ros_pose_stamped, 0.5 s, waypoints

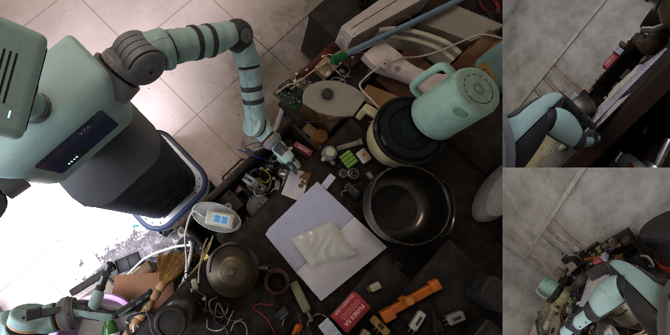R 425 -106 393, -16 98 -9, 97 14 -21, 81, tips 13 -10 103, 18 89 104, 3 90 105. L 490 397 14, 72 2 -69, -69 -2 -72, 3, tips 13 -22 105, 15 -40 104, 5 -37 62. Camera 543 139 1135, -15 14 -98, 70 71 0
right_pose: {position: {x: 0.4251, y: -0.1057, z: 0.3933}, orientation: {x: -0.534, y: -0.507, z: -0.380, w: 0.559}}
right_gripper: {position: 0.0806}
right_thumb: {thumb_x: 0.0126, thumb_y: -0.0103, thumb_z: 0.1033}
right_index: {index_x: 0.0178, index_y: 0.0890, index_z: 0.1043}
right_middle: {middle_x: 0.0034, middle_y: 0.0896, middle_z: 0.1053}
left_pose: {position: {x: 0.4896, y: 0.3965, z: 0.0141}, orientation: {x: -0.660, y: 0.641, z: -0.274, w: 0.281}}
left_gripper: {position: 0.0033}
left_thumb: {thumb_x: 0.0130, thumb_y: -0.0221, thumb_z: 0.1049}
left_index: {index_x: 0.0150, index_y: -0.0396, index_z: 0.1045}
left_middle: {middle_x: 0.0052, middle_y: -0.0366, middle_z: 0.0620}

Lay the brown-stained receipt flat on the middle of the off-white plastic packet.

right_pose: {position: {x: 0.4252, y: -0.1058, z: 0.3932}, orientation: {x: -0.534, y: -0.507, z: -0.380, w: 0.559}}
left_pose: {position: {x: 0.4904, y: 0.3968, z: 0.0194}, orientation: {x: -0.660, y: 0.641, z: -0.274, w: 0.281}}
left_gripper: {position: 0.0000}
left_thumb: {thumb_x: 0.0129, thumb_y: -0.0318, thumb_z: 0.1034}
left_index: {index_x: 0.0157, index_y: -0.0349, index_z: 0.1022}
left_middle: {middle_x: 0.0052, middle_y: -0.0367, middle_z: 0.0574}
